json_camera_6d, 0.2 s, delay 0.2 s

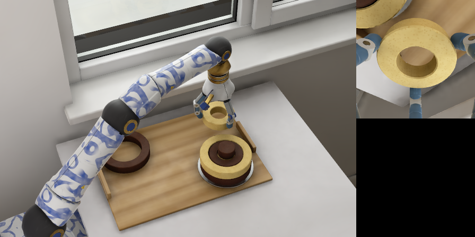R 122 -17 1778, 6 67 74, -53 -61 59, 93, tips 0 -54 147, 48 27 147, -47 27 147. Base. Camera 1379, -1 -69 -72
{"arm": {"position": [0.122, -0.017, 1.778], "rotation": [-0.848, 0.426, -0.315, -0.526, -0.608, 0.594], "gripper": 0.093, "thumb": [0.000, -0.054, 0.147], "index": [0.048, 0.027, 0.147], "middle": [-0.047, 0.027, 0.147]}, "base": [0.000, 0.000, 0.000]}

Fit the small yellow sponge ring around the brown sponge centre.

{"arm": {"position": [0.135, 0.026, 1.692], "rotation": [-0.849, 0.423, -0.316, -0.525, -0.610, 0.594], "gripper": 0.078, "thumb": [0.000, -0.049, 0.147], "index": [0.041, 0.024, 0.147], "middle": [-0.041, 0.024, 0.147]}, "base": [0.000, 0.000, 0.000]}
